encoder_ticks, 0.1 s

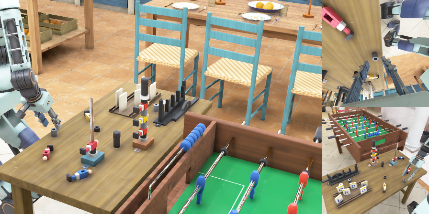R joints 34 23 -3 131 33 50 -155, 314 -70 67, 0 51 -86, -100 -1 0, 47. Torso joints 256. Base. Camera 1251 -1414 931, -30 85 -44, 93 36 4
2433,2310,2012,3543,2428,2621,290,47,256,0,0,2048

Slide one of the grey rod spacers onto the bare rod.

2433,2317,2015,3544,2432,2614,286,47,256,0,0,2048
